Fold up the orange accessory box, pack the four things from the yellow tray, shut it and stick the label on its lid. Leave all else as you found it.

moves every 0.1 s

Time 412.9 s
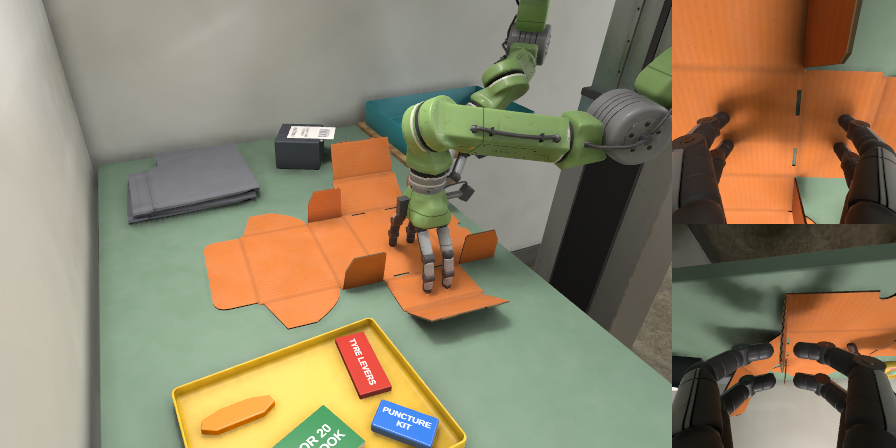C533 R549620482437575478532500405019t518483630i518517630m482517630r482483630e622570564 L541632424500600500533500405122t518569647i518431646m482431646r482569646e617572430

R498501499 Lm500502501
Rt500506500i500495500m500495500r500505500
Li500500501r500499501
Rt500505500i500495500r500505500
Rt500503500i500495500m500495500r500505500 Lt500499501r500498501
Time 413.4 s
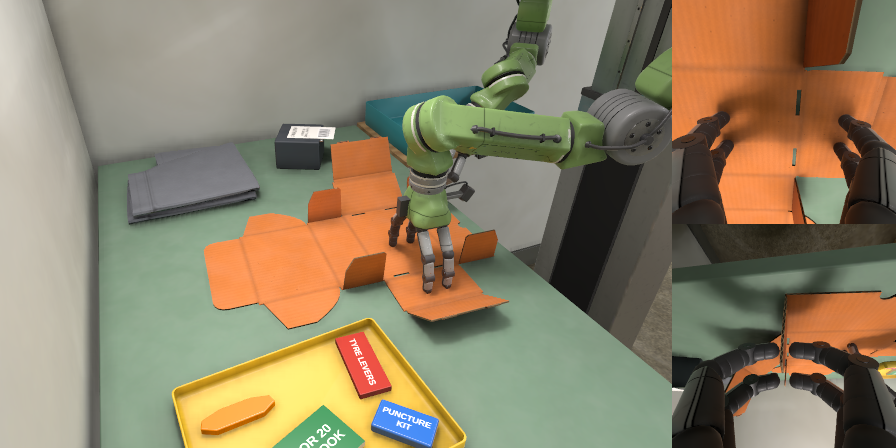C533 R549621482437574478532500405008t518489631i518512630m482513630r482488630e622570564 L541632424500600500533500405122t518569646i518431647m482431647r482569646e617572430

Rt500503500i500495500m500495500r500505500
Rt500503500i500495500m500495500r500505500
Rt500504500i500495500m500495500r500505500
Rt500501500i500495500m500495500r500504500
Rt500503497i500494496m500495496r500505496
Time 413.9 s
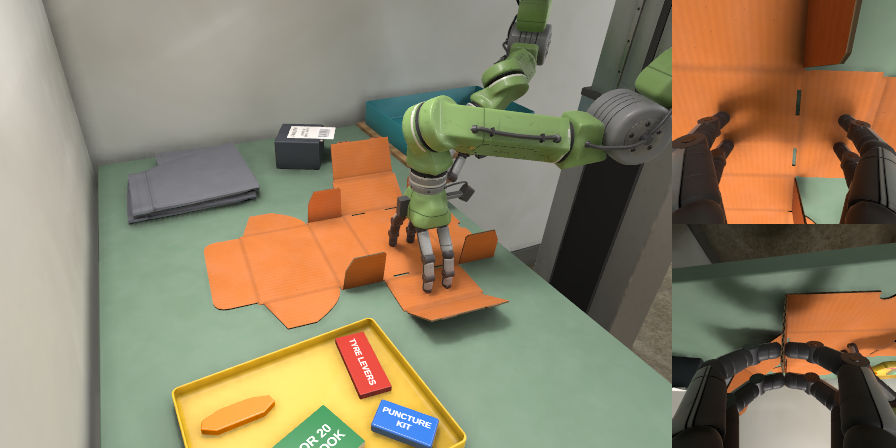C533 R549621482437575478532500405000t518491631i518507631m482507631r482494631e622570564 L541632424500600500533500405122t518569647i518431647m482431647r482569646e617572430

Rt500507494i500488491m500489492r500511491
Rt500511491i500484487m500484488r500516487 Lm500503501
Rt500510492i500484488m500485489r500515489
Rt500511493i500483488m500484489r500517489
Rm500485490 Lr500497501
hold
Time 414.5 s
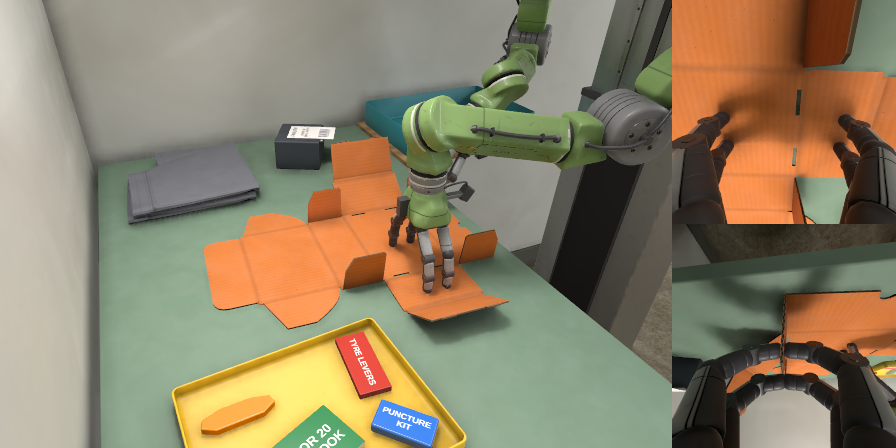C533 R549621481437574478532499405000t518492630i518507630m482505629r482495629e622570563 L541632424500600500533500405122t518569647i518431647m482431647r482569646e617572430

hold
R496499499 Li500501500
R492497497501501501500
R485493495
R479490493500500502500
R474490491
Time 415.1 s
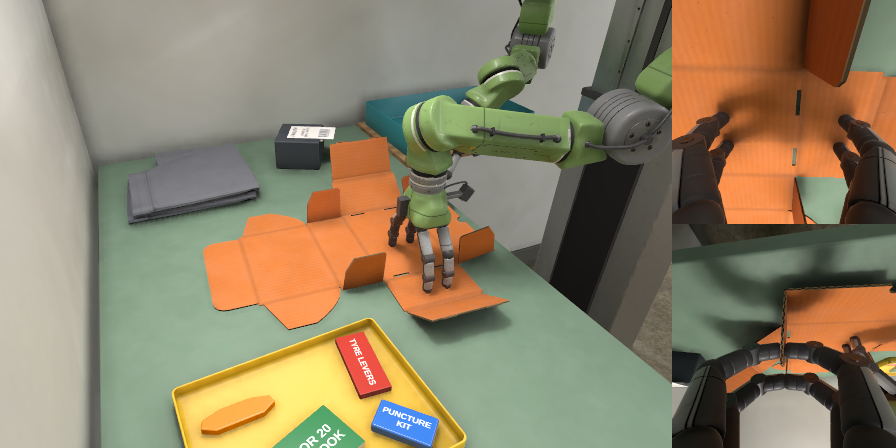C533 R545618480436574479531500405000t519492630i518507630m482505629r482495629e624571559 L541632424499600500533500406122t518569647i518431646m482431647r482569647e617572430

R472492490500500502500
R471496490500500503500 Lt500500501m500504501r500497501
R471501490
R471506491500500503500
R472510491
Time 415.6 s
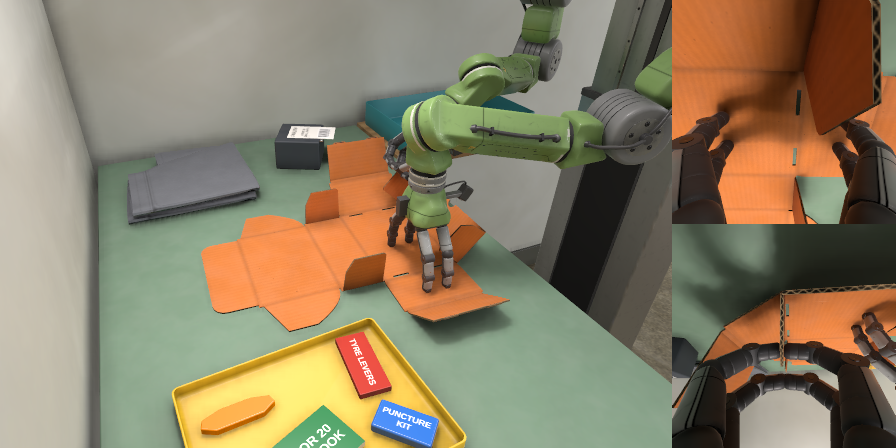C533 R532615476434571478531500405000t519492630i518507628m482505629r482495629e623575548 L540632424499600499534500406122t519569647i518431646m482431646r482568647e617572430

R475515492500500502500 Lr500498501
R478517493500500502500t500509495i500487494m500488493r500512493 Li500502501
R486513496t500503498i500495498m500495498r500505498
R493508498t500500499i500500501m500501500r500499500
Rt500499500i500501500
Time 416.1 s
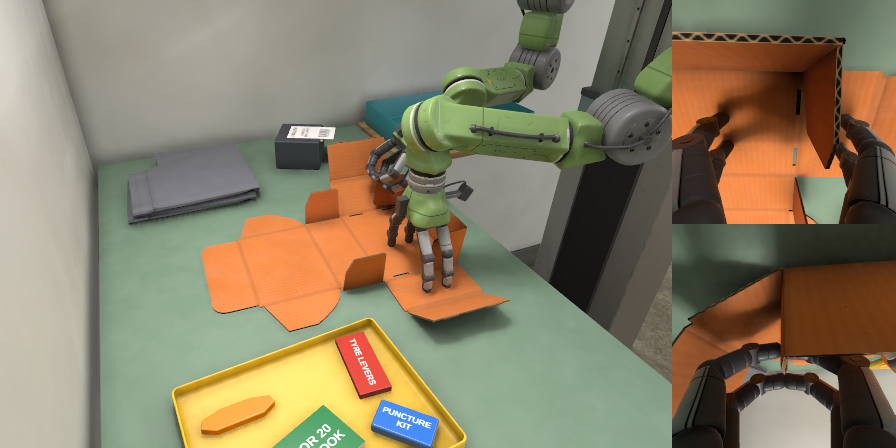C533 R524620473432570478531500405000t519492630i518506629m482506630r482494630e620578542 L540632424500600499534500406122t519569647i518431646m482431646r482568647e617572430

R499503499t500498500i500502500m500501499r500499499 Lt499500500
Rt500497500i500503499m500502499r500498499 Li500502502
Rt500494500i500506500m500506500r500493500
Rt500493500i500508501m500508501r500491501 Lr500498501
Rm500507501r500492501 Lr500499500
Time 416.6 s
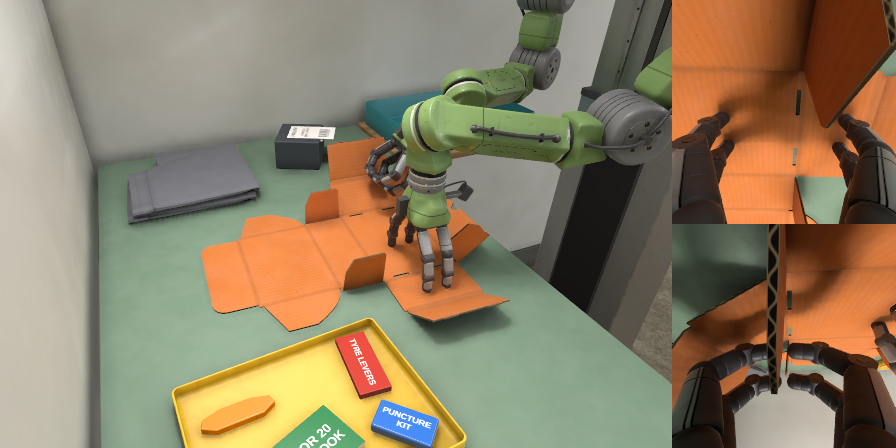C533 R524620473432570478531500405009t519486630i518511629m482511629r482489629e620578542 L540632424499600500534500406122t519569647i518431647m482432647r482568647e617572430

Ri500504501m500505501 Lm500503501
Ri500502501 Li500502501
hold
R498498499 Lt499499500
R497483498 Lm500502501
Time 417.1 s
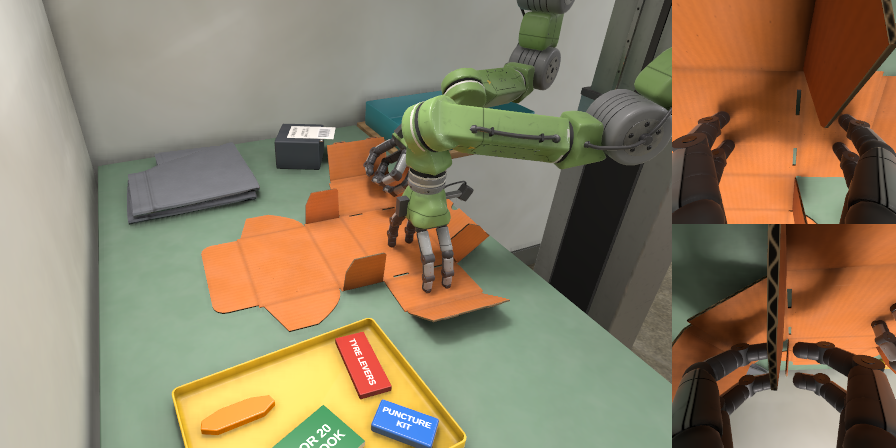C533 R524619473432570478531500405018t519482630i518517630m482517630r482483630e620578542 L540632424500600500534500406122t519569647i518431647m482432647r482568647e617572430

R493468497501500499500
R481467493503500493500
R469476488505500485500
R460485485506500481500
R456491484506500481500 Lr500500501
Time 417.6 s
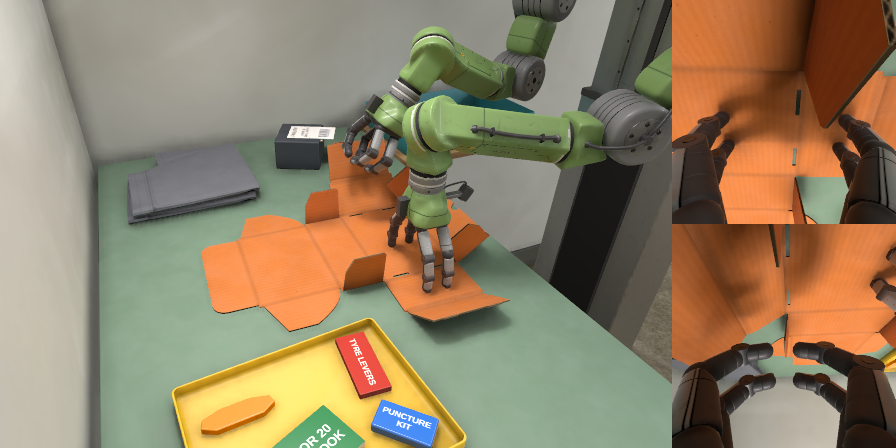C533 R511607469447583483531500405018t519482630i518517630m482517630r482483630e605579526 L540632424499600500534500406122t519569646i518431647m482432647r482568646e617572430

R452500483505500484500 Li500503501m500502501
R449508482504500488500 Li500503500
R451514484503500490500
R459514486503500492500 Lm500501500
R476509491
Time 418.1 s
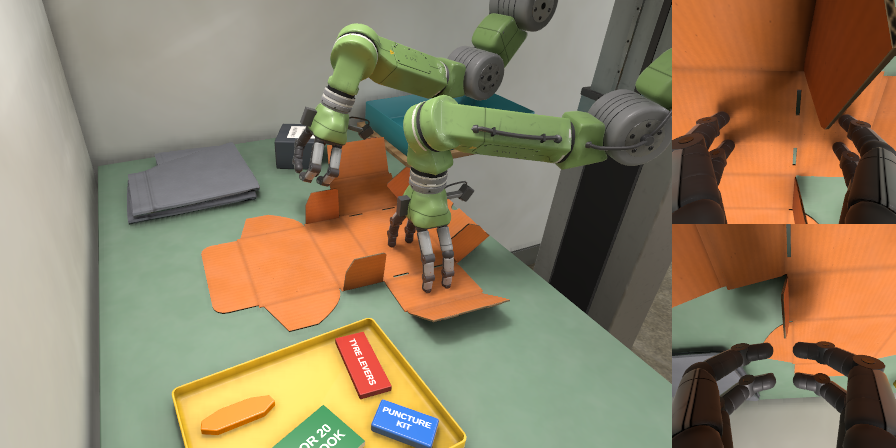C533 R488611461465593488531500405018t519482630i518517630m482517630r482483630e576572508 L540632424499600499534500406122t518569646i518431646m482432647r482568647e618572430

R491504496 Li500503501
hold
Lr500500499
Lr500500499
Li500504502
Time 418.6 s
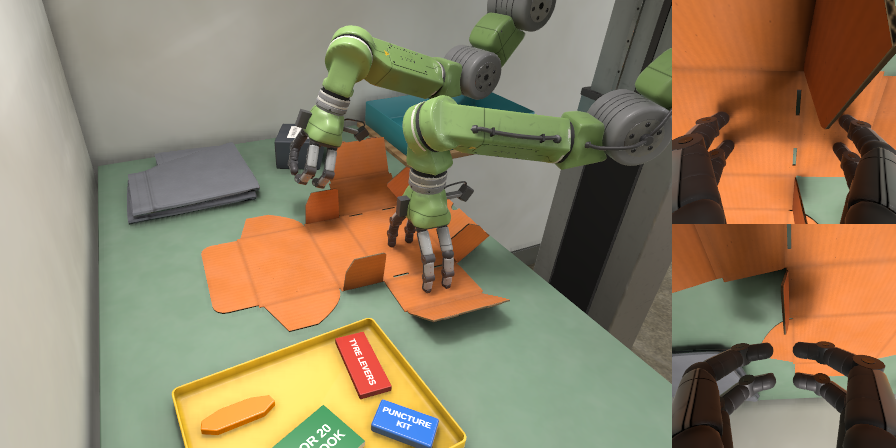C533 R488612461464593488531500405018t519482630i518517630m482517630r482483630e574572507 L540632424499600500534500406122t518569646i518431646m482432646r482569646e617572430

R500502499 Lm500500501
Lr500500501
R501501499
hold
hold
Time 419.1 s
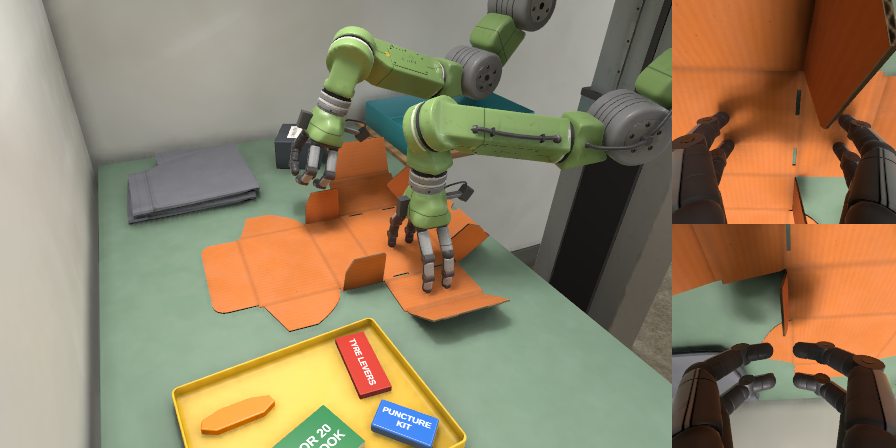C533 R488612461464593488531500405018t519482630i518517630m482517630r482483630e574572507 L540632424499600500534500406122t518569646i518431646m482432647r482569647e617572430

Li500504502
R498507498 Lt500498501
R497519497500499499500
R496528496500498499500
R497531495500498500500
